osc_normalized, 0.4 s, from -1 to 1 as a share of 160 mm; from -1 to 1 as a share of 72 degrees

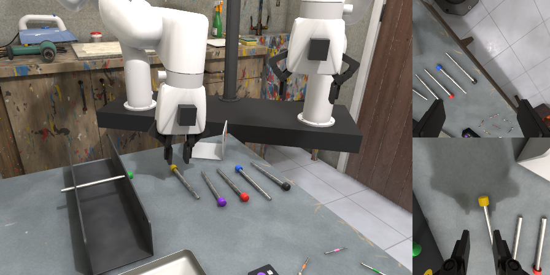R 559 -24 73, 7 -9 -99, -49 87 -11, 31. L 479 236 197, 0 0 -100, 0 100 0, 89. Camera 1121 154 389, -88 -18 -43, -21 98 1

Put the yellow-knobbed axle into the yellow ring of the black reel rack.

[-0.028, 0.022, -0.040, -0.007, 0.005, 0.109, 0.31, 0.000, 0.000, 0.000, 0.000, 0.000, 0.000, -1.00]
